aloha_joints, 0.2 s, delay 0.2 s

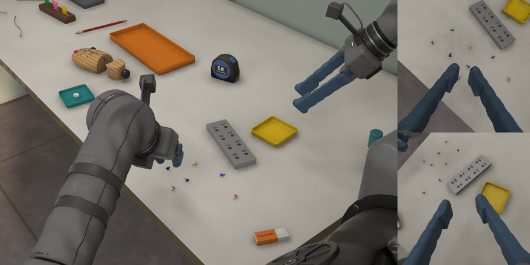R joints 44 71 -49 122 -123 61 -12, 532 -253 160, 50 45 -74, 67 -74 0, 40. L joints 46 28 -49 101 77 -82 -159, 603 24 100, 39 -52 -76, -82 -58 -2, 17. Camera -71 410 726, 67 -45 -59, -58 -81 -3
[0.795, 0.489, -0.861, 1.771, 1.347, -1.426, -2.775, 0.13, 0.760, 1.238, -0.849, 2.132, -2.146, 1.068, -0.214, 0.32]

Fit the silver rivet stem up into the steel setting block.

[0.818, 0.394, -0.930, 1.560, 1.351, -1.417, -2.882, 0.13, 0.759, 1.240, -0.849, 2.131, -2.141, 1.066, -0.218, 0.32]
